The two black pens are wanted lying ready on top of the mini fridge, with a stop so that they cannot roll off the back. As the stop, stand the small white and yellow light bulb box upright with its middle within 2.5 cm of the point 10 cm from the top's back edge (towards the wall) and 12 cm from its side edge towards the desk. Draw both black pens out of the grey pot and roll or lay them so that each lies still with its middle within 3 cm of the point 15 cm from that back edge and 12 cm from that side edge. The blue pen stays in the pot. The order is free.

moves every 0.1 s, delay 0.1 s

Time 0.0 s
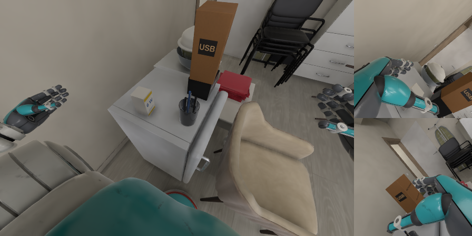C554 R554532278424483563565490576063t510492581i514569582m503570583r492570580l481569568e555582213 L433547299583491555553484417064t510508581i514431582m503430583r492430580l481431568e448583244

R500500499 L500500499
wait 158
Lt500502500i500497499m500499500
Lt500507497i500491496m500494498r500497499l500499499
Lt500512493i500489493m500488493r500492496l500495497
Lt500514490i500484488m500487491r500486491l499491493
Lt499511492i500489492m500488491r500486490l498487488
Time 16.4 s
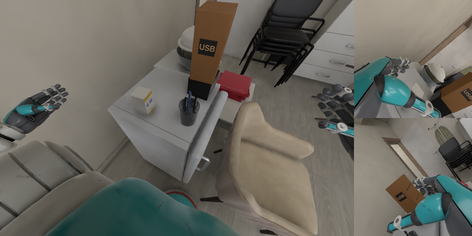C554 R554532278424483563565490576063t510492581i514569582m503570583r492570580l481569568e555582213 L433547299583491555553484417064t510514579i514423579m503425580r492427579l482431567e448583244

Lt499506495i500494494m500492494l499491491
Li500497496r500495496
Li500497496
Lt500500499i500497496l499498497
L501501500500501503500t501496503i500507504m500506504r500505504l501503503
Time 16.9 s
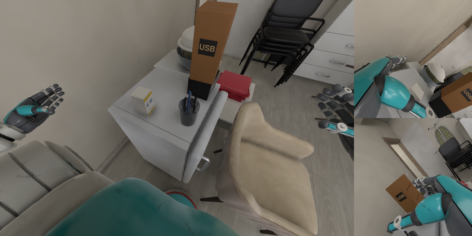C554 R554532278424483563565490576063t510492581i514569582m503570583r492570580l481569568e555582213 L433547299583491555553484417064t509525570i514414573m503412571r492412569l481420558e448583244

L505505504500502510500i500508504
L508508507500503516500i500506503m500505504r500505504
L509509509500504518500t500497502i500501499m500505503r500505503
L508510509500504518500t500498502i501499498
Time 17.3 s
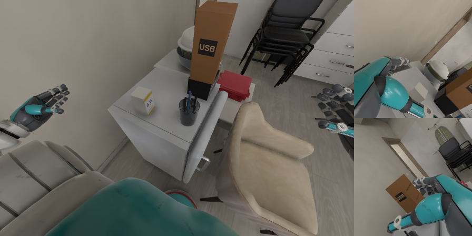C554 R554532278424483563565490576063t510492581i514569582m503570583r492570580l481569568e555582213 L435549301585502553553491415064t510521573i513423579m503418575r492417573l482424562e447583245

L508510510501504518500t500498502i501498498
L508510510502504519500t500498502i500498498m500499500
L508510510503503519500i500498498m500500501
L508509511503503518500t500499501i500498498
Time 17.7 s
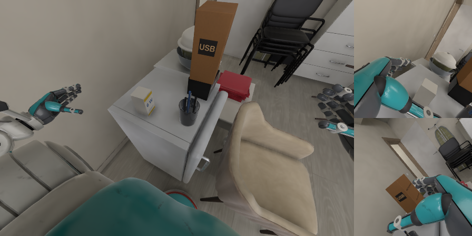C554 R554532278424483563565490576063t510492581i514569582m503570583r492570580l481569568e555582213 L439554305584525548548506412064t510518576i514424579m503421577r492420575l482424562e446583246

L508509511503503518500i500498497
L508509511504502518500
L508509511505502518500
L508508512505502518500
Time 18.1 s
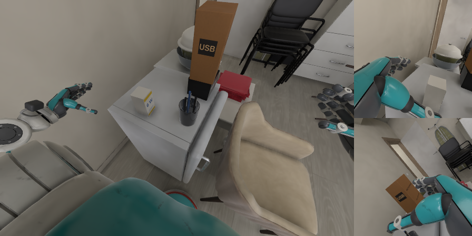C554 R554532278424483563565490576063t510492581i514569582m503570583r492570580l481569568e555582213 L442559310577545546541522411064t510517577i514423578m503421578r492420575l482424562e447583248

L508508512506501518500i500499500
L507507513507501518500
L507507513507500518500e508503507
L507507513507500517500
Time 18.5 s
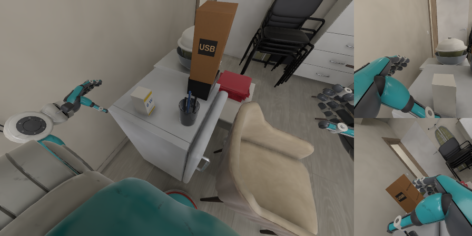C554 R554532278424483563565490576063t510492581i514569582m503570583r492570580l481569568e555582212 L445563316564559549530539413064t510517577i514421576m503421578r492420575l482424562e449584249

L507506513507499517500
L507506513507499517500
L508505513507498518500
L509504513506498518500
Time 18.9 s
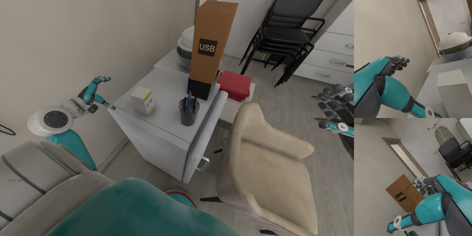C554 R556535279424483563565490576063t510492581i514569582m503570583r492570580l481569568e558586214 L450570323547568556519554418064t510517577i514421577m503421578r492421575l482424562e455589252

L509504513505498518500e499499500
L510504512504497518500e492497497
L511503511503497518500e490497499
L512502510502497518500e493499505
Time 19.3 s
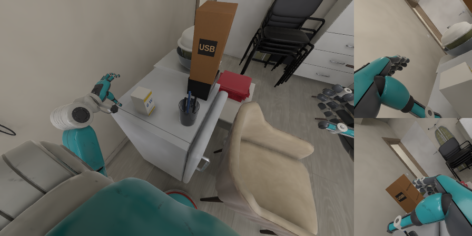C554 R556536279424483563565490576063t510492581i514569582m503570583r492570580l481569568e558586213 L454572330525574563506564423064t510517577i514421577m503421578r492421575l482424562e454589252

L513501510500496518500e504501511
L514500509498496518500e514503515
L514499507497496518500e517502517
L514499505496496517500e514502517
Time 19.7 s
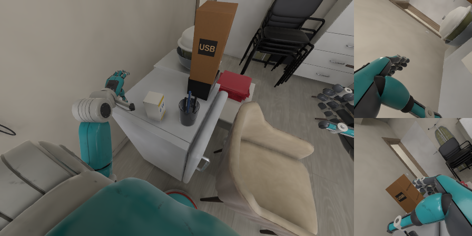C554 R556536279424483563565490576063t510492581i514569582m503570583r492570580l481569568e558586213 L458573334504577564494564423064t510517577i514421577m503421578r492421575l482424562e455589256

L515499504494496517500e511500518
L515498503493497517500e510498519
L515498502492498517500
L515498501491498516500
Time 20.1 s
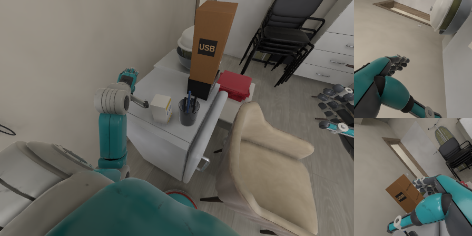C554 R556535279424483563565490576063t510492581i514569582m503570583r492570580l481569568e558586213 L465573336478579556481553418064t510517577i514421577m503421578r492421575l482424562e460589263

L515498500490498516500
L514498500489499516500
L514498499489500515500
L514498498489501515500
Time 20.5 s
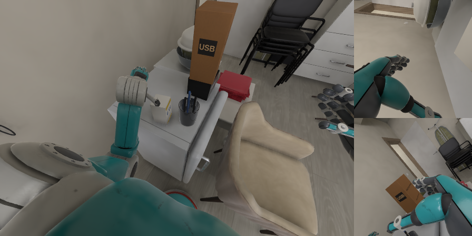C554 R556536279424483563565490576063t510492581i514569582m503570583r492570580l481569568e558586213 L471572337457579544473535410064t510517577i514421577m503421578r492421575l482424562e464587271

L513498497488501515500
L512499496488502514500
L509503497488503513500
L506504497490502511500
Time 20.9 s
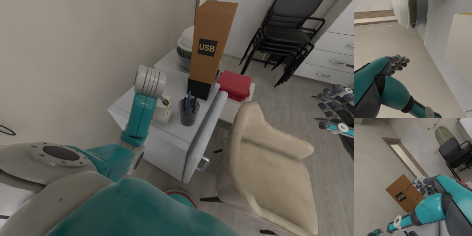C554 R556536279424483563565490576063t510492581i514569582m503570583r492570580l481569568e557586213 L476572336441574532466512407064t510517577i514421577m503421578r492421575l482424562e468584278

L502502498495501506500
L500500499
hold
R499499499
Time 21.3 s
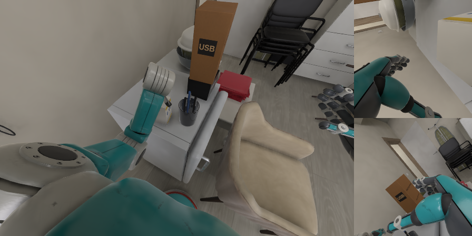C554 R556535279424483563565490576063t510492581i514569582m503570583r492570580l481569568e557586213 L477573335434571526463501407064t510517577i514421577m503421578r492421575l482424562e469583280

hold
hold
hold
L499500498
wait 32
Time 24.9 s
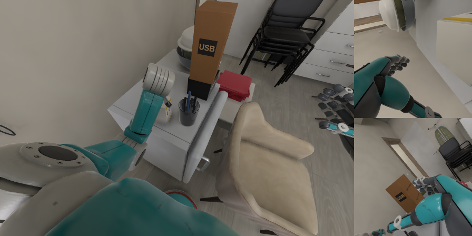C554 R556535279424483563565490576063t510492581i514569582m503570583r492570580l481569568e558586213 L477573335434571526463501407064t510517577i514421577m503421578r492421575l482424562e469583280

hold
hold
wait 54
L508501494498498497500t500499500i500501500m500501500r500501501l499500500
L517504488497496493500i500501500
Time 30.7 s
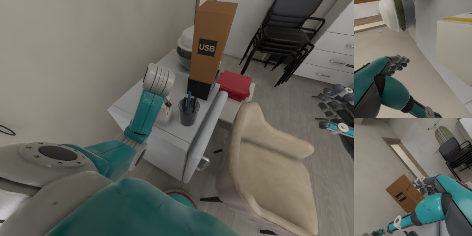C554 R556535279424483563565490576063t510492581i514569582m503570583r492570580l481569568e558586213 L477573335434571526463501407064t510517577i514421577m503421578r492421575l482424562e469583280

L522510485497495491500i500501500
L521515485497494491500l500500499
L515519489498496493500
L508522494499498496500
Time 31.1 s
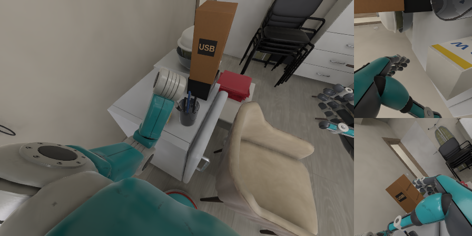C554 R554531278424483563565490575063t510492581i514569582m503570583r492570580l481569568e555582212 L484573329441579519470500405064t510516577i514423577m503422578r492421576l481425563e473579276

L502521497l500499499
L499516499
L499509500l500499499
hold
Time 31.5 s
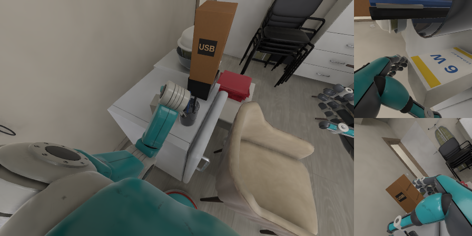C554 R554531278424483563565490575063t510492581i514569582m503570583r492570580l481569568e555581212 L486581327444581517471500404064t510516577i514423577m503422578r492421576l482426564e473582271

hold
L499499499t500496502i500503502m500506503r500506504l500505504
Lt500489505i500508506m500512505r500512505l500508505
Lt500489505i500509505m500512504r500513504
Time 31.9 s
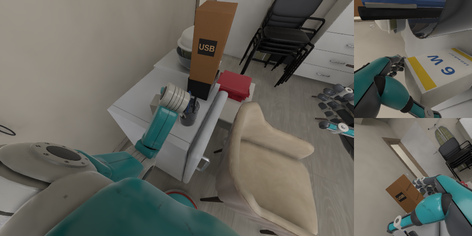C554 R554531278424483563565490575063t510492581i514569582m503570583r492570580l481569568e555581212 L486582327444581517471500404064t510514578i514424578m503425579r492424578l482429566e473582271

Li500511504m500511502r500512501l500504502
Lt500501500i500501500r500505500l499503502
Lt501498500m500501500r500501500l499500500
Lt501490502i500499500r500501500
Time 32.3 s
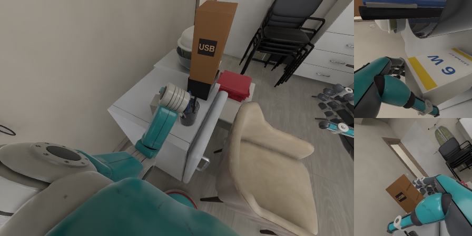C554 R554531278424483563565490575063t510492581i514569582m503570583r492570580l481569568e555581212 L486582328444581517471500404064t510510581i514431582m503436582r492436580l482437571e473582271

Lt500482503i500506502m500502500
Li500508502m500504500r500503501
Lt500486502i500510503m500509500r500505501l500502501
Lt500486502i500511503l500503501
Lt500485502i500510503r500504500
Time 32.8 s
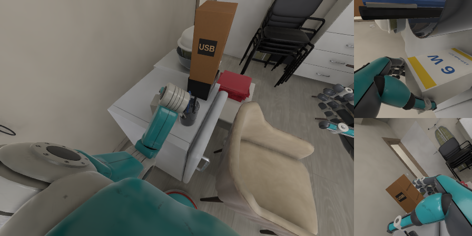C554 R554531278424483563565490575063t510492581i514569582m503570583r492570580l481569568e555581212 L486582328444581517471500404059t510503582i513432582m503435582r492436580l481436570e473582271

Lm500506500
hold
L498498499
L494488502500502500500
L488478508500503500500
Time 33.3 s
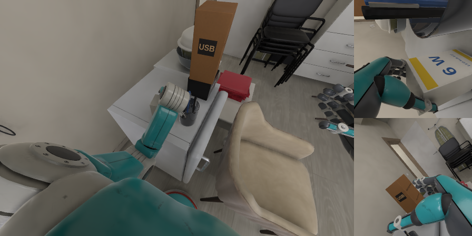C554 R554531278424483563565490575063t510492581i514569582m503570583r492570580l481569568e555582212 L486581328444581517471500404061t510506582i513431582m502438583r491438580l481439571e473582271

L477481518500505500500e486491520
L466491526500507500500t500481502i500510502e475491518
L459497531500508500500e473492514
L458498532500508500500
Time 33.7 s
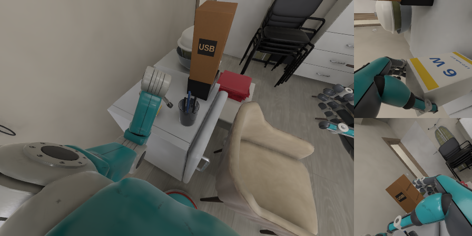C554 R554531278424483563565490575063t510492581i514569582m503570583r492570580l481569568e555581212 L475575337445581522463500407061t509505582i514431582m502438583r491438580l481439571e467579278

L460499531500508500500
L463500529500508500500
L469506523501507500500
L477511516501505500500
